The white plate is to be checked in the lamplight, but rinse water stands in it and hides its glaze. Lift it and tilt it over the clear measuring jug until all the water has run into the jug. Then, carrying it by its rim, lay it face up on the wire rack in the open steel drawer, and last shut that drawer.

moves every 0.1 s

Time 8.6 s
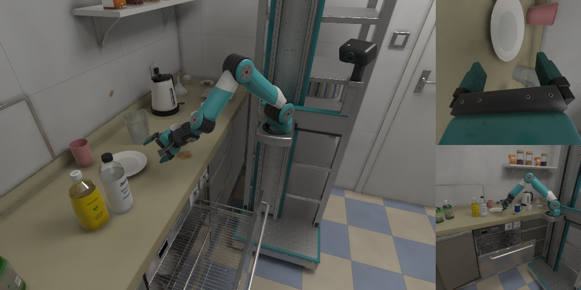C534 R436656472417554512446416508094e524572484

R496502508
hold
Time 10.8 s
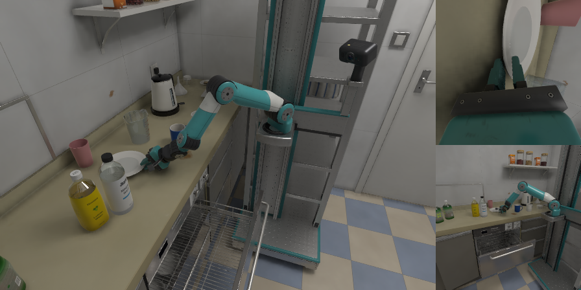C534 R422678476416552512448415508016e509592483

R498503498
R499502499
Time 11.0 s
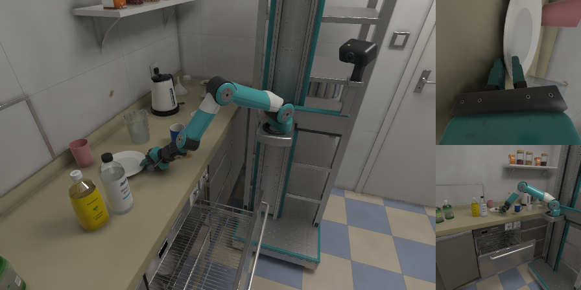C534 R421679475416552512448415508016e508593482

R500502500
hold
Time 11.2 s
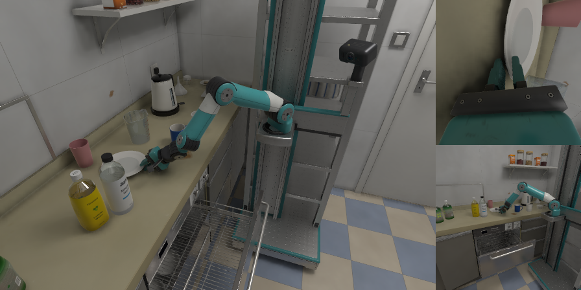C534 R421679475416552512448415508016e508593482

R500502500
R500500500
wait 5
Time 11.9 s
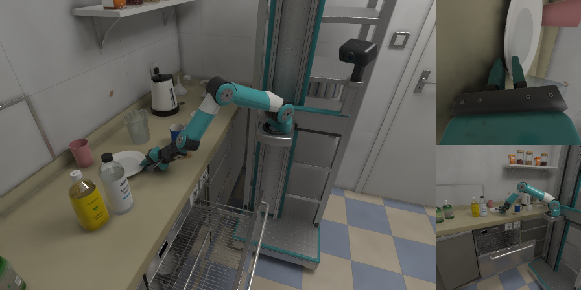C534 R421679475416552512448415508016e508593482

R497499500
R495499501
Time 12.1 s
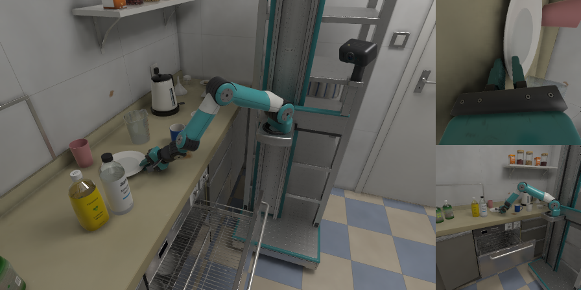C534 R421679475416552512448415508016e508593482

R495500501
R497500500
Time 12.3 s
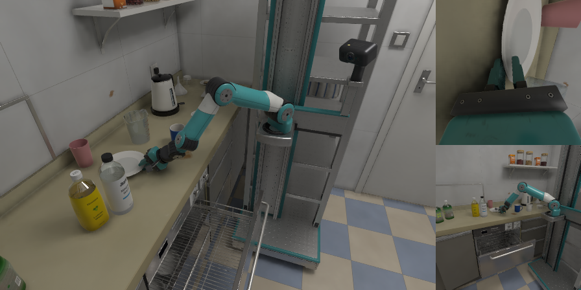C534 R420679476416552512448415508016e508593483

R499501500
R500501500500500500497
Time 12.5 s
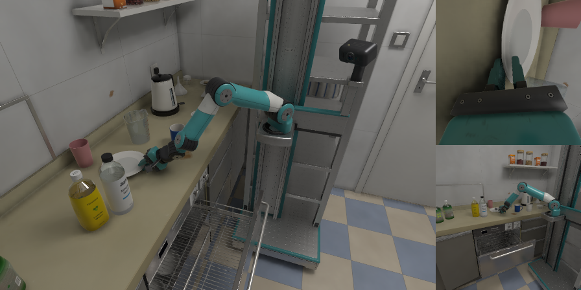C534 R420679475416552512448415508015e507594483

R501502500
R501502500500500500497
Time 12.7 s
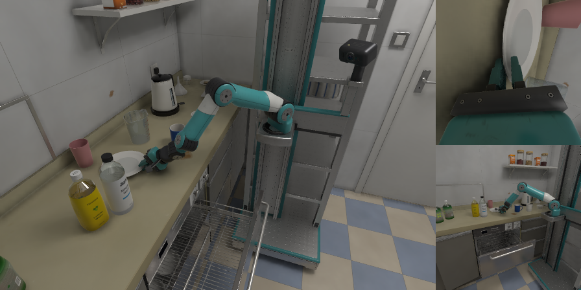C534 R420679475416552512448415508010e507594483

hold
R501501500
R501502500
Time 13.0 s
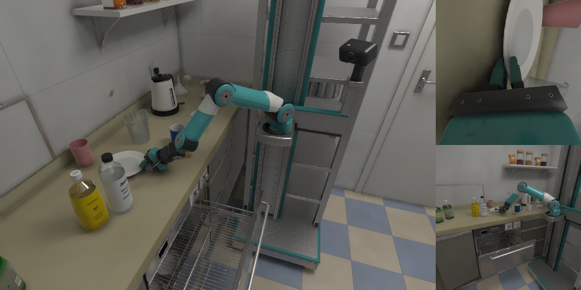C534 R420679475416552512448415508010e507594482

R502502500500500500490
hold
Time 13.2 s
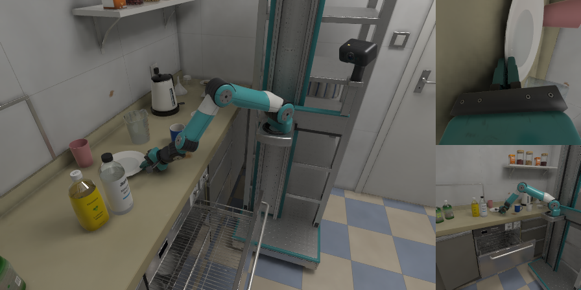C534 R420680475416552512448415508004e507594482

hold
hold
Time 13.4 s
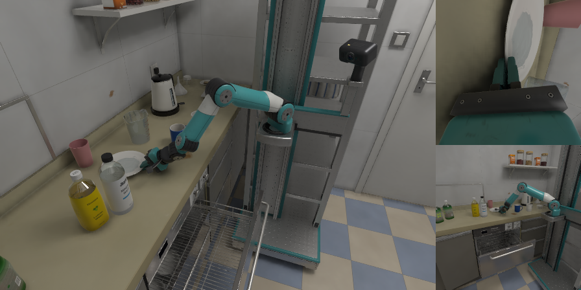C534 R420680475416552512448415507004e507594482

hold
hold
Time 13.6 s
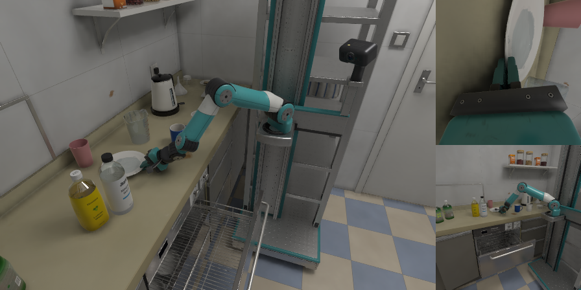C534 R420680475416552512448415507004e507594482

R499497500501501506500
R499493500502501512500
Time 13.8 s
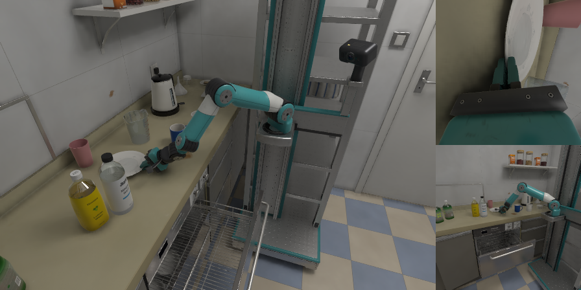C534 R420680476415550513450414507004e507595482

R500489500501501511500
R501483501499501506500
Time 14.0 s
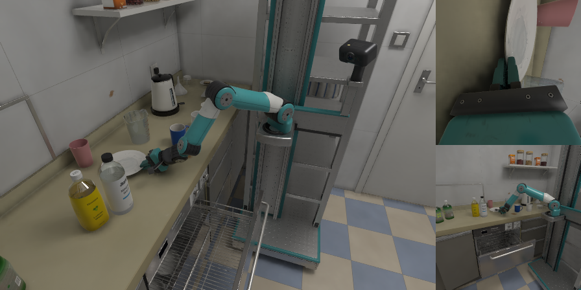C534 R420678476411544514457410507004e508596480

R502471503499502502500
R503458504500504502500
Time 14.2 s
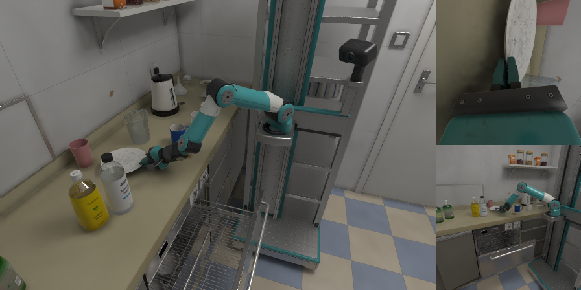C534 R421673476411543515458410508004e509592481

R505446505499505502500
R506439507498506501500
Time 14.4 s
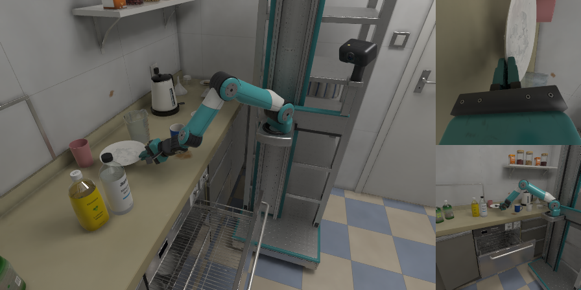C534 R421664477411543518458410510004e513586482

R505441513497507501500
R504453518498509501500
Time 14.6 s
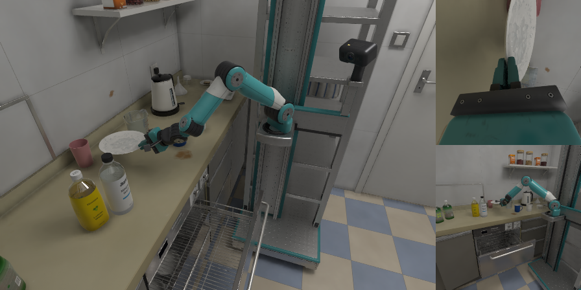C534 R423651479413544521458410514004e518577485

R504464529499509501500
R504473536498508500500
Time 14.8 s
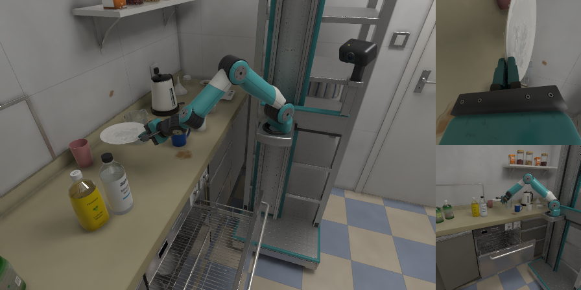C534 R424643484414545526459411518004e521573488

R505480542495507498500
R506482540490505496500
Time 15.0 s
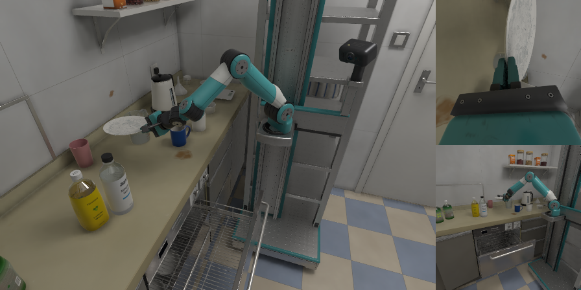C534 R424639493417547529458412523004e522569493

R505482533483502496500
R504479525478501497500
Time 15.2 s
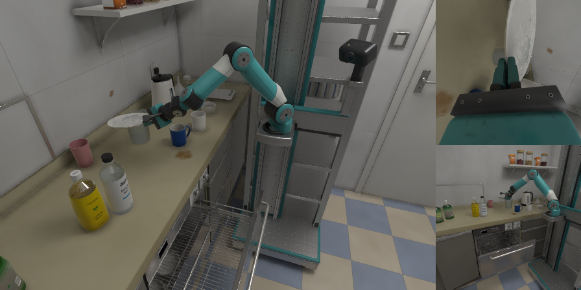C534 R426636500419554525455417534004e526564501

R501477516476501498500
R499476512477501499500
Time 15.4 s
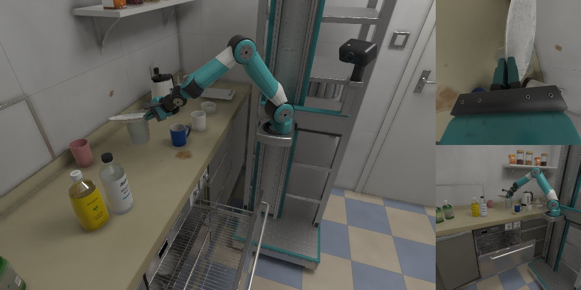C534 R426632504421560515453426548004e529559507

R498476511478500499500
R498477513480500498500
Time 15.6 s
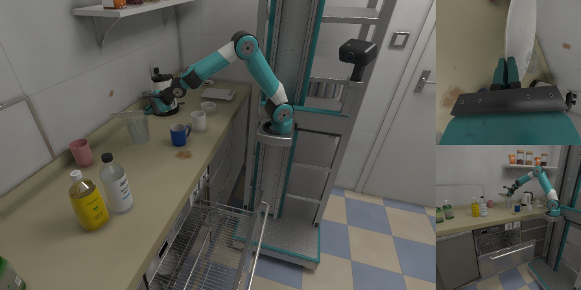C534 R426627506422563505452436560004e532557512

R497477516479500497500
R496477517479500497500
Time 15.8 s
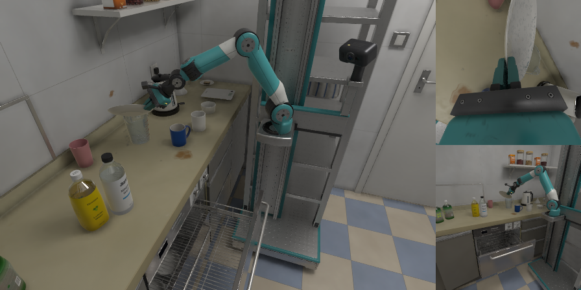C534 R425622509424565495450447569004e533556517

R497480516482500498500
R497483514484500498500
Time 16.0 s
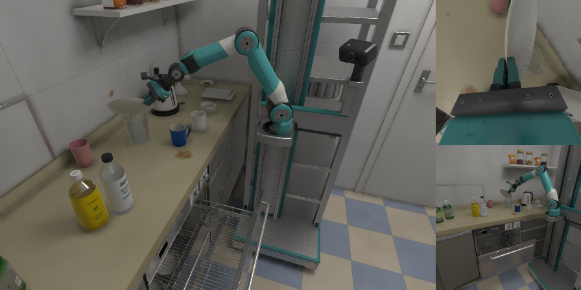C534 R424618513426566486449458575004e534556521

R498488510489500499500
R498492507493501500500
